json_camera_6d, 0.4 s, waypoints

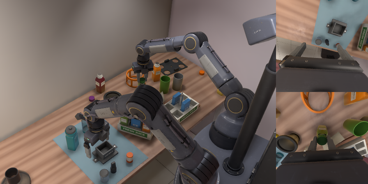R 24 -71 1826, -3 73 69, 96 -17 22, 33. L -175 236 1391, -3 73 68, 57 -55 62, 110. Base. Camera 2092, 4 -73 -68
{"right": {"position": [0.024, -0.071, 1.826], "rotation": [-0.275, -0.667, 0.692, 0.961, -0.168, 0.220], "gripper": 0.033}, "left": {"position": [-0.175, 0.236, 1.391], "rotation": [-0.824, -0.408, 0.394, 0.566, -0.549, 0.615], "gripper": 0.110}, "base": [0.000, 0.000, 0.000]}

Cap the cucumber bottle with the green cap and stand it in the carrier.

{"right": {"position": [0.025, -0.069, 1.828], "rotation": [0.584, -0.544, 0.603, 0.811, 0.419, -0.408], "gripper": 0.029}, "left": {"position": [-0.175, 0.236, 1.391], "rotation": [-0.824, -0.409, 0.393, 0.566, -0.549, 0.615], "gripper": 0.110}, "base": [0.000, 0.000, 0.000]}
